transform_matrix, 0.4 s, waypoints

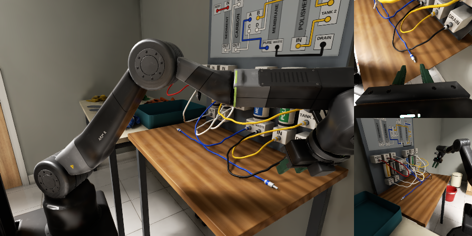R 557 -382 902, 27 58 -77, 91 -42 0, 37. Base. Camera 90 -628 1171, 47 83 -29, 87 -50 -1
matrix: 0.324 0.907 0.270 0.557 0.696 -0.422 0.581 -0.382 0.641 0.000 -0.767 0.902; gripper: 0.037
base: 0.000 0.000 0.000

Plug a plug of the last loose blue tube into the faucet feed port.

matrix: 0.305 0.918 0.253 0.558 0.705 -0.396 0.588 -0.387 0.640 -0.001 -0.769 0.891
